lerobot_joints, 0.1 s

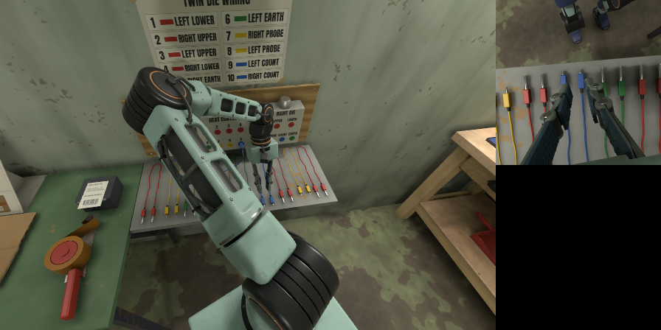R joints -16 63 -61 106 51 66 123, 381 -200 93, -28 7 -96, 19 98 1, 23. Torso joints 415. Camera -11 95 750, 58 -34 -74, -50 -87 0
{"j1.pos": -16.5, "j2.pos": 62.6, "j3.pos": -60.6, "j4.pos": 105.7, "j5.pos": 50.9, "j6.pos": 66.0, "j7.pos": 123.4, "grip.pos": 17, "t1.pos": 414.8}

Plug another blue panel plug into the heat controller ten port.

{"j1.pos": -14.6, "j2.pos": 65.0, "j3.pos": -60.5, "j4.pos": 105.0, "j5.pos": 54.4, "j6.pos": 67.6, "j7.pos": 128.5, "grip.pos": 17, "t1.pos": 415.0}
